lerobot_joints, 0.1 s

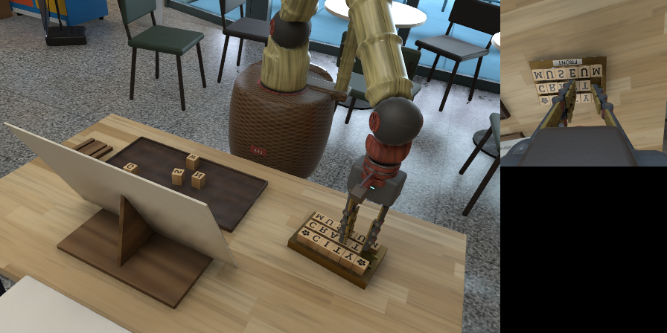R joints -34 34 25 65 0 56 -134, 614 400 74, -1 0 -100, 21 98 0, 34. Torso joints 177. Base. Camera 1265 405 668, -75 -30 -59, -42 90 7
{"j1.pos": -34.3, "j2.pos": 33.6, "j3.pos": 25.5, "j4.pos": 65.0, "j5.pos": 0.3, "j6.pos": 56.0, "j7.pos": -133.7, "grip.pos": 26, "t1.pos": 177.3, "forward.pos": 0.0, "left.pos": 0.0, "turn_left.pos": 0.0}

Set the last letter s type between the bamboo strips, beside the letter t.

{"j1.pos": -32.0, "j2.pos": 29.4, "j3.pos": 26.7, "j4.pos": 68.8, "j5.pos": 0.6, "j6.pos": 55.0, "j7.pos": -125.5, "grip.pos": 28, "t1.pos": 177.3, "forward.pos": 0.0, "left.pos": 0.0, "turn_left.pos": 0.0}
